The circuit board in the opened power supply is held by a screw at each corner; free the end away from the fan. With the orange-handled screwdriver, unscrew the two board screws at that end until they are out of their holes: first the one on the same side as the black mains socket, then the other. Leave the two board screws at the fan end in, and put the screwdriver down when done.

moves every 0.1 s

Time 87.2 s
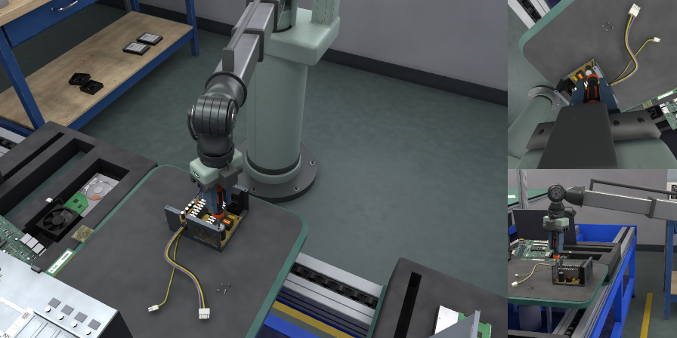C546 R481670392497600495433494426027e486617419

R500502500502445503500
R500502500502444503500
R500502501502443503500
R500502501501443503500
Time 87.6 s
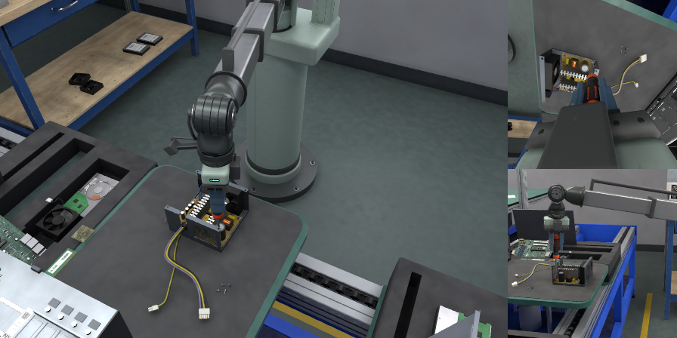C546 R481670392497600495509495401027e486617419

R500502501502444503500
R500502500502444503500
R499502501502444503500
R499502501501449502500
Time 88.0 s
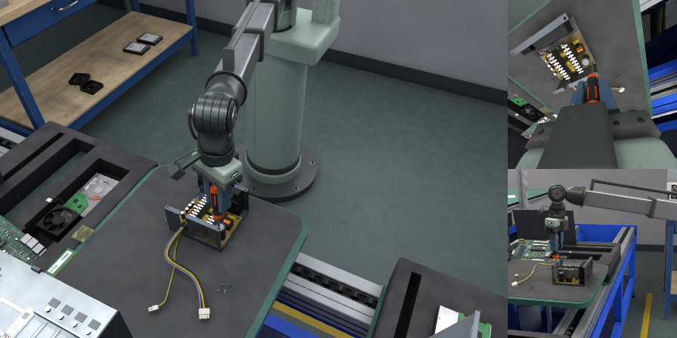C546 R481670392497600495580499440027e486617420

R499502500501468501500
R500502500501488501500
hold
hold
